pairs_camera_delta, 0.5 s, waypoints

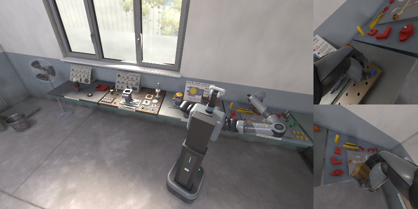R 1011 30 1430, -3 80 59, 80 -34 50, 42, tips 16 14 124, 26 73 125, 6 73 124, -15 73 120. L 788 163 1751, 3 76 65, -63 52 -58, 20, tips 17 -29 123, 25 -65 125, 6 -65 125, -13 -40 67. Base. Camera 1221, 4 -80 -60

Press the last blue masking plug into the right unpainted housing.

R: position x=-1 y=-1 z=-1 rotation rx=+0.1 ry=+0.1 rz=-0.1 grip=-15 thumb thumb_x=+3 thumb_y=+35 thumb_z=-9 index index_x=-3 index_y=-19 index_z=-5 middle middle_x=+2 middle_y=-9 middle_z=-3 ring ring_x=+2 ring_y=-5 ring_z=-1 | L: position x=+4 y=+7 z=+2 rotation rx=+0.1 ry=+0.2 rz=+0.3 grip=-1 thumb thumb_x=+0 thumb_y=+0 thumb_z=+0 index index_x=+0 index_y=+0 index_z=-1 middle middle_x=+0 middle_y=+0 middle_z=+0 ring ring_x=+0 ring_y=+0 ring_z=+1 | base forward=+0 left=+0 turn_left=+0.0
